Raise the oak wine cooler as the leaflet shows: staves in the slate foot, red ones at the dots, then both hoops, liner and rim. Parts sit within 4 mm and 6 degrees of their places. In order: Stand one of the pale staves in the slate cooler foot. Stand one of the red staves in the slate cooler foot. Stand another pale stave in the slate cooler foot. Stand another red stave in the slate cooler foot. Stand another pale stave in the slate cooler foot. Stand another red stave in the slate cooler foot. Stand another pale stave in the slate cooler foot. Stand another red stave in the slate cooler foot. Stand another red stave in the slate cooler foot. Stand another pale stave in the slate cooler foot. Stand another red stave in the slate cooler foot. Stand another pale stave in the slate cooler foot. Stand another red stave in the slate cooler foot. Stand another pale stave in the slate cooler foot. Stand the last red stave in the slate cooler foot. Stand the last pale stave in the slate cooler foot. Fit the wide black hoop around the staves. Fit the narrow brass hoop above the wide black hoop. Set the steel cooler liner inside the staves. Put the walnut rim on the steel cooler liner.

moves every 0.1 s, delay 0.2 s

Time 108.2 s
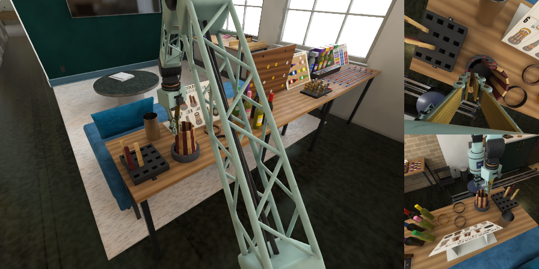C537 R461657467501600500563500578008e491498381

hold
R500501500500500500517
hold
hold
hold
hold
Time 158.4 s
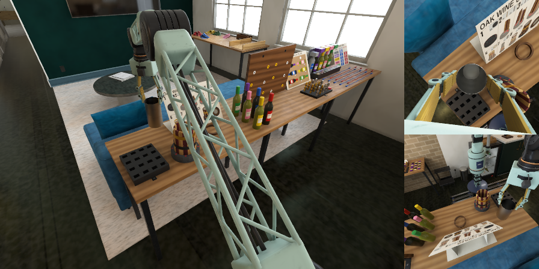C537 R427626508501599510598501480091e475519392

R542462470
R547480467
R552495464
R555500461
R551502464
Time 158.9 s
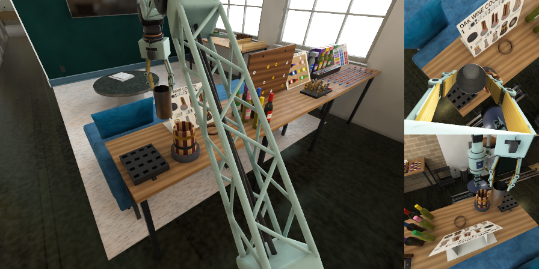C537 R446608494501599510598502480091e487497378

R542502470
R529502479
R518501487
R508500494
hold
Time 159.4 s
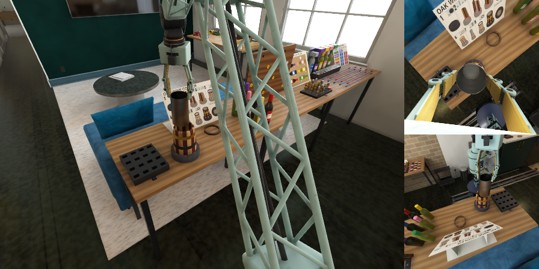C537 R469609478500599510598502480091e501480365

hold
hold
R500504501
R501509500
R501512500
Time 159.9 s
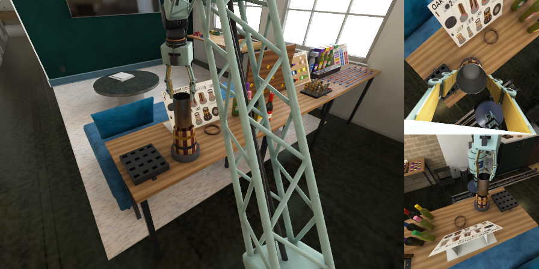C537 R471609476502600508598500480091e501480365

R501512499
R500513500
R500516500
R500522500
R500527500
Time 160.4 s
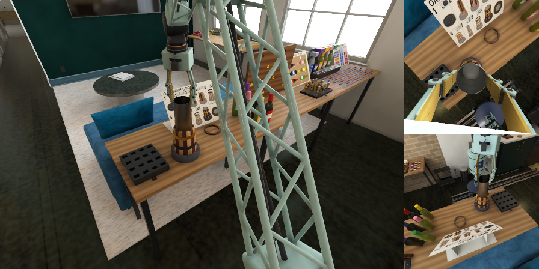C537 R471615476502600509598500480091e501482366

R500530500
R500529500
R500529499
R500528499
R500529500
